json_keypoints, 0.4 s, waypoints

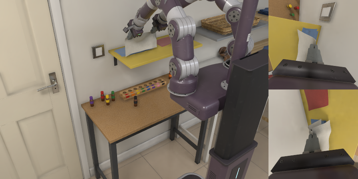R 612 -65 485, 66 1 -75, -75 0 -66, 2. L 613 114 483, 65 0 -76, 76 0 65, 2. Base. Camera -606 872 1027, 71 -45 -54, -55 -84 -2
{"right": {"points": [532.3, -65.8, 575.0, 619.9, -65.0, 492.3, 603.5, -64.9, 477.8]}, "left": {"points": [535.2, 113.9, 573.8, 621.6, 114.0, 489.8, 605.0, 114.0, 475.6]}, "base": [0.0, 0.0, 0.000]}

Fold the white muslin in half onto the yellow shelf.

{"right": {"points": [555.6, -62.0, 567.9, 646.3, -61.5, 488.7, 631.9, -61.4, 474.8]}, "left": {"points": [558.2, 117.0, 567.1, 647.9, 117.4, 486.8, 633.2, 117.5, 472.9]}, "base": [0.0, -0.1, 0.000]}
